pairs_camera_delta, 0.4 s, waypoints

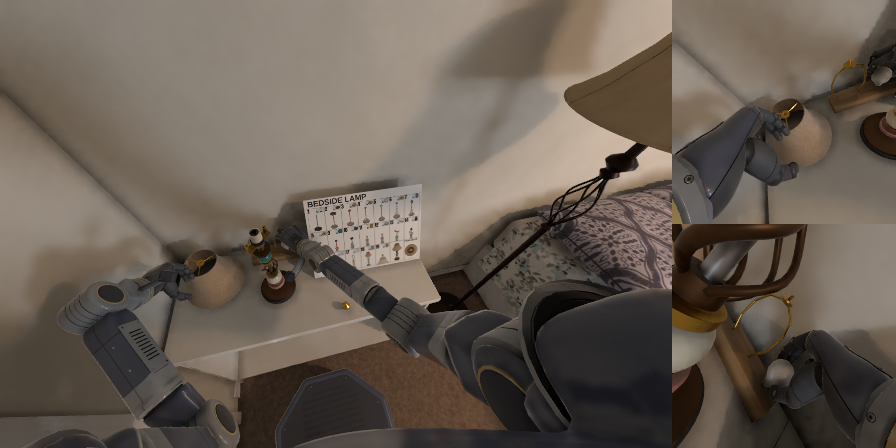R -187 73 860, -27 19 95, -69 -72 -5, 39, tips 15 19 124, 24 73 125, 6 74 125, -10 40 63, -21 39 57. L -417 176 630, 19 56 81, 39 71 -59, 44, tips 15 -17 124, 24 -76 126, 6 -77 126, -10 -40 66, -21 -39 59. Base. Camera 782, 0 -64 -77

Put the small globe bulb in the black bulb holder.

R: position x=-1 y=-1 z=-2 grip=-15 thumb thumb_x=+1 thumb_y=+11 thumb_z=-2 index index_x=-1 index_y=-6 index_z=-1 middle middle_x=+0 middle_y=-7 middle_z=-1 ring ring_x=+0 ring_y=+0 ring_z=-4 little little_x=+0 little_y=+0 little_z=-2 | L: position x=+0 y=-1 z=-1 grip=+1 thumb thumb_x=-1 thumb_y=+0 thumb_z=+0 index index_x=+0 index_y=+0 index_z=+0 middle middle_x=+0 middle_y=+0 middle_z=+0 ring ring_x=+0 ring_y=+0 ring_z=+0 little little_x=+0 little_y=+0 little_z=+0 | base forward=+0 left=+0 turn_left=+0.0
